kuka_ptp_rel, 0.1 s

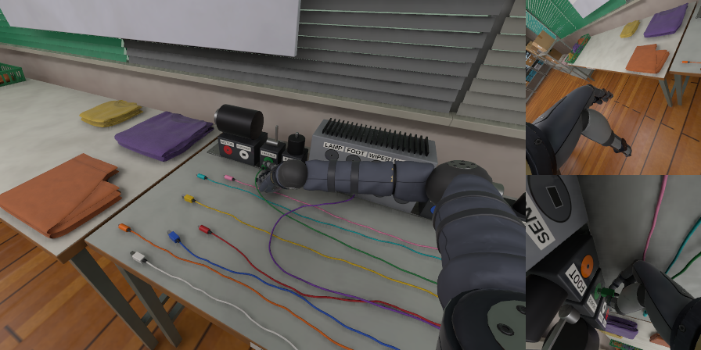R joints 72 60 -89 100 -149 49 71, 674 -343 845, 99 -9 -4, -4 3 -100, 2, tips 14 34 124, 16 58 126, 7 45 63, -10 43 57, -22 42 51. L joints 20 117 17 90 116 -88 8, 389 478 1223, 0 0 -100, -100 0 0, 96, tips 15 12 123, 21 -106 124, 4 -106 125, -13 -107 122, -28 -104 102. Torso joints 581. Base. Head -28 38. Camera 126 -40 1305, 69 -37 -62, -47 -88 0

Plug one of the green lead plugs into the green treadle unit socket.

R: PTP_REL {A1 0.19, A2 0.02, A3 0.11, A4 -0.52, A5 1.07, A6 -0.32, A7 -0.53}
R: GRIP(0.0)
R: SET_thumb({thumb_x 0.5, thumb_y 3.5, thumb_z -3.0})
R: SET_index({index_x 1.0, index_y -3.5, index_z -3.5})
